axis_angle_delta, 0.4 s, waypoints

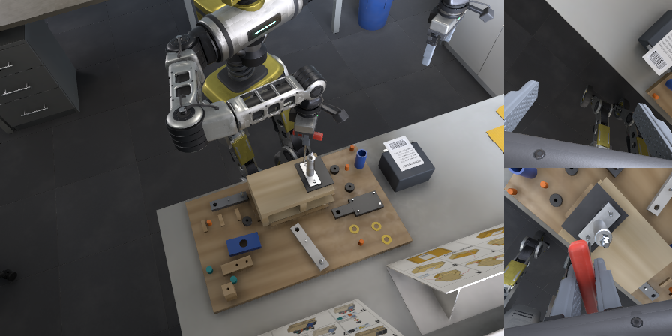R 383 -91 255, 0 -1 -100, 57 -82 1, 16. L 431 363 310, 1 0 -100, 17 -99 0, 110. Base. Camera 833 -533 1109, -47 27 -84, 62 78 -10

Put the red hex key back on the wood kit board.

right position: 0.0 0.0 0.0; rotation: 0.00 0.00 1.00 52.4; gripper: 1.1
left position: 0.0 0.0 0.0
base: 0.0 0.0 0.0
